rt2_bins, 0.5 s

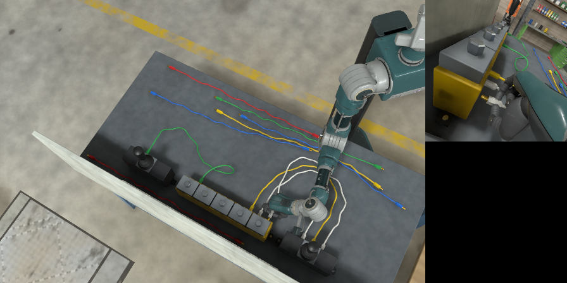R 319 -531 45, 2 -31 -95, -71 -68 21, 0, tips 18 36 105, 19 57 107, 6 45 62, -10 43 56, -22 42 51. Base. Camera 666 -712 1760, -39 2 -92, 25 96 -9

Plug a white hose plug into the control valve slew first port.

0 134 122 128 128 128 128 255 128 128 128 128 128 128 128 128 128 128 128 128 128 128 128 128 128 128
